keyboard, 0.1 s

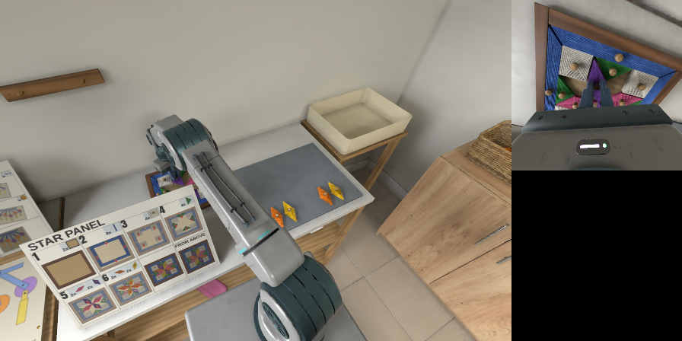R -339 759 639, 0 100 0, 64 0 77, 11. Base. Camera 798, 0 75 66, 100 0 0

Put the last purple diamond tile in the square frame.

> f2 x11
